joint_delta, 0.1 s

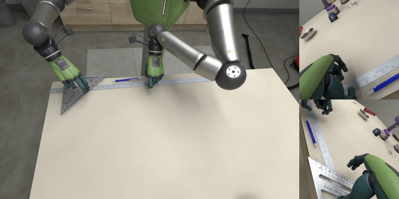R joints 53 39 -53 94 86 -70 -36, 538 -108 51, 0 4 -100, 20 98 4, 76, tips 15 1 124, 24 92 126, 6 93 125, -10 40 66, -21 39 60. L joints 69 37 -102 142 32 -115 141, 350 131 25, 9 -9 -99, -79 -61 -1, 25, tips 16 -19 106, 16 -75 107, 6 -44 75, -10 -40 66, -21 -39 59. Camera 758 295 604, -48 -16 -86, -47 88 10

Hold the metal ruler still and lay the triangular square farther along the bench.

R505489485486490488470499t500500501i500500500m500500500l500500500 L494501485503488503507501t500501500i499500500m500500500r500500500l501500500
